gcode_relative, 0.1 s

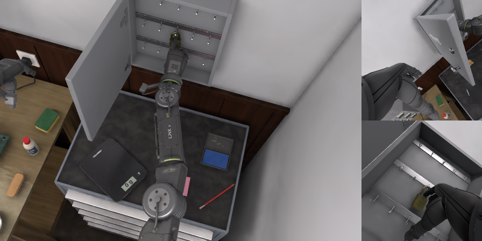R 860 -82 421, 78 15 -60, 61 -3 79, 61, tips 13 -11 103, 13 89 104, 5 37 63, -8 34 55, -18 33 50. L 525 220 575, 0 0 -100, -100 0 0, 81, tips 13 10 103, 18 -89 104, 3 -89 105, -11 -90 102, -24 -88 86. Camera 170 -210 1351, 45 4 -89, 26 -96 9

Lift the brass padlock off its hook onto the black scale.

T1 G91 G1 X-0.1 Y0.8 Z0.7 A0.0 B-0.2 C0.1 S61.1
T2 G91 G1 X0.3 Y0.5 Z-0.1
